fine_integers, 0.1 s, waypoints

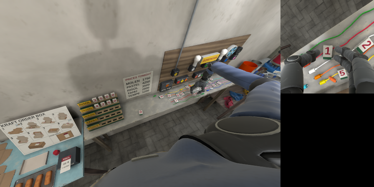R 590 -915 45, 0 0 -100, 57 82 0, 43, tips 0 -33 176, 15 32 178, -15 32 178. Base. Head -21 49. Camera 128 -40 884, 61 -23 -76, -36 -93 -1
59035,-91497,4528,-9427,-29955,-31,4266,0,-3344,17610,1517,3160,17826,-1517,3183,17788,0,0,0,-3630,8508

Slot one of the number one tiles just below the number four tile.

59075,-91501,4415,-9381,-30117,-125,4228,0,-3347,17606,1517,3115,17816,-1517,3134,17778,33,-20,-10,-3589,8500
